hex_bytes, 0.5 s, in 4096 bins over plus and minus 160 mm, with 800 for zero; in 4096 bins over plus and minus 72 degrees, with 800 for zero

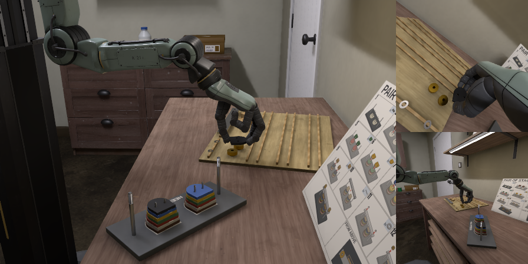R 99 377 959, 2 100 -1, 99 -2 -15, 41, tips 20 26 149, 31 85 149, 8 86 150, -13 51 67. Base. Camera 452, -1 35 94, 100 2 0

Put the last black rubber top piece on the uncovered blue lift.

6246167647F87F45AFC59800800800800800800800800800800800800800800800
